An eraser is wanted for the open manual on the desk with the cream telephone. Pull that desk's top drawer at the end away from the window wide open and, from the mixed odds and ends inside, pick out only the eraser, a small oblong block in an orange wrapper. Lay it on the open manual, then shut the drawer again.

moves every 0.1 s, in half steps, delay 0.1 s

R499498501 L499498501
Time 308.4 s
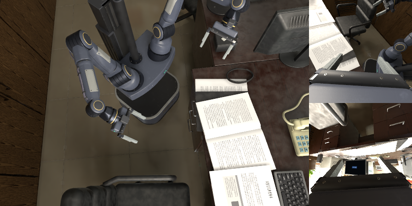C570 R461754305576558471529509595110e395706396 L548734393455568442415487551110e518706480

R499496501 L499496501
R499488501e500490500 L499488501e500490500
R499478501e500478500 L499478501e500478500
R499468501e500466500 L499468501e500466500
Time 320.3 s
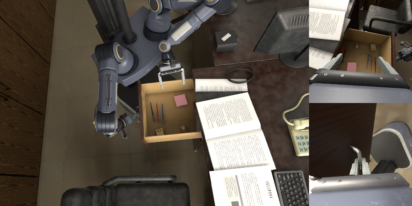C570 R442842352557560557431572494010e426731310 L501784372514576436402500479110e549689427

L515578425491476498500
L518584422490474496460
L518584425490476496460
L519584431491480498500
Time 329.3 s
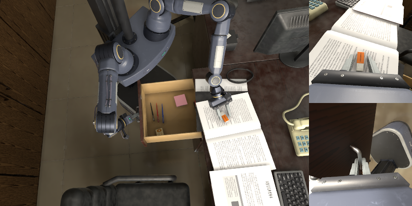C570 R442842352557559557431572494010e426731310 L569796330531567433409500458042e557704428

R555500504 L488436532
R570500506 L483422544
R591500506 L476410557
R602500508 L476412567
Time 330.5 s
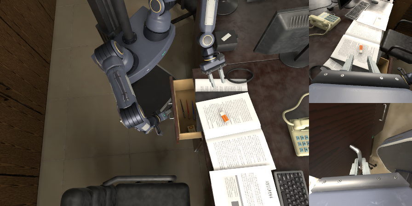C570 R494842356557560556430571494010e455729316 L557757360531567433409500458042e544665458

R608504508e567504533
R601504507e564506536
R591504506
R578504505
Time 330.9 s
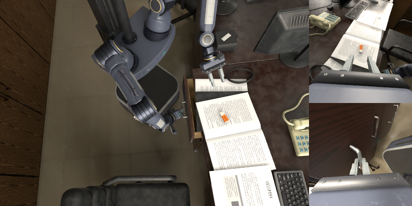C570 R518842358556561556429571494010e468729322 L556756361531567433409500458042e543665459

R563504505
R547504504
R533504502
R523504501
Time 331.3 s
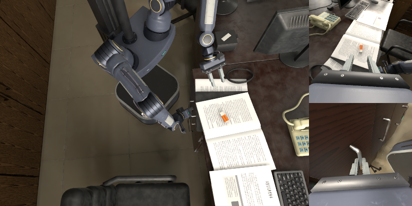C570 R529842359556561556429571494010e475731327 L556756361531567433409500458042e543665459

R516504503
R511504502
R509504502
R509504502
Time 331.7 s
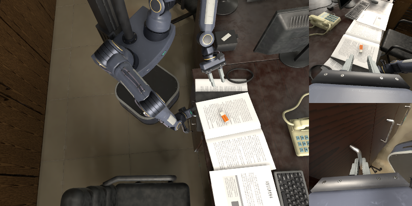C570 R532842359556561556429571494010e477731328 L556756361531567433409500458042e543665459

R509504502
R510504501
hold
hold
hold
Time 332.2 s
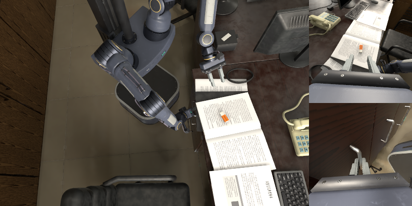C570 R533842359556561556429570494010e477731329 L556756361531567433409500458042e543665459

hold
hold
L501498501
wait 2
R511504502
R510504501
R507504501 L500500503
R504504501499502499510
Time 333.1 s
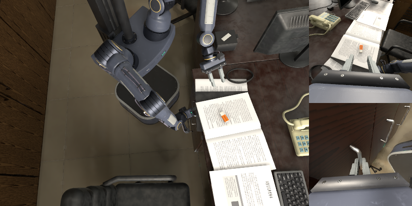C570 R533842359556561556429570494010e477731329 L556756361531567433409500458042e543665459

R504504501499502499508
hold
hold
hold
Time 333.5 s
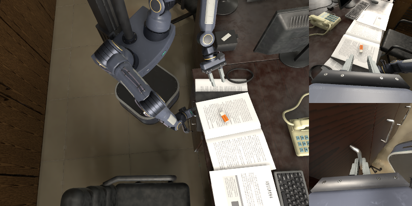C570 R533842359556561556429571494014e477731329 L557756361531567433409500458042e543665459

hold
R496496499
R485486490
R473474479 L499498501
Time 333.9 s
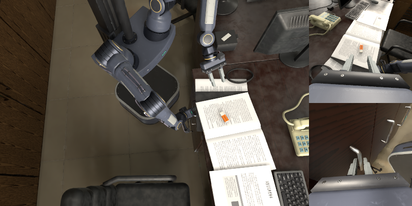C570 R533842359557561555429571494018e477732329 L557756361531567433409500458042e543665459

R455460466
R438452458500498500540e469448481
R425450458500500500540
R426454466500500500540
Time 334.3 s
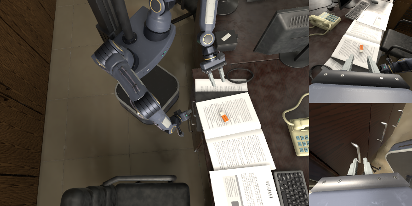C570 R523834351556561555429571494020e472724325 L557756361531567433409500458042e543665459

R441466477500500500540
R456476483500498500528
R480490493 L499500501
R493496499
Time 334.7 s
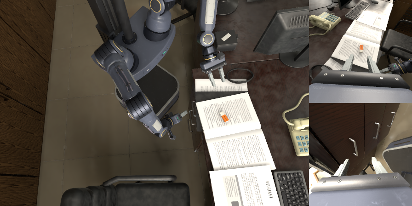C570 R512828346557561555429571494070e464715321 L557756361531567433409500458042e543665459

hold
hold
hold
hold
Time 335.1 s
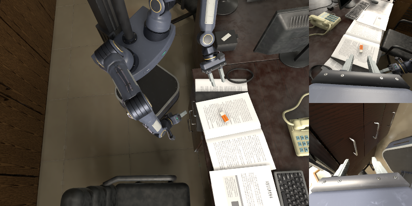C570 R511828346556561555429571494070e463715321 L557756361531567433409500458042e543665459

hold
hold
hold
hold
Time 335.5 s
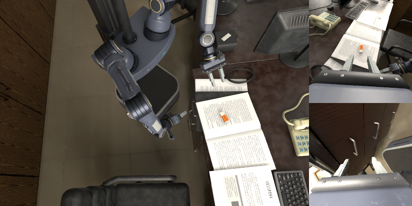C570 R512828346556561555429571494070e464715321 L557756361531567433409500458042e543665459

done
